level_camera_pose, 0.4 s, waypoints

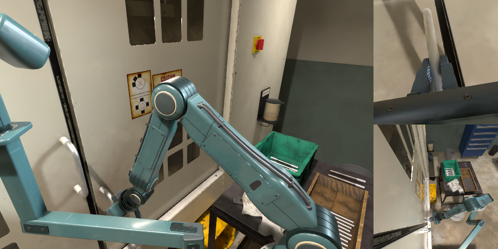R -251 584 535, -57 74 35, -53 0 -85, 16. Camera 1418, 0 42 91, 100 0 0
R437646384443574535447500415016

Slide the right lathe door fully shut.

R437646384443574535448500415040
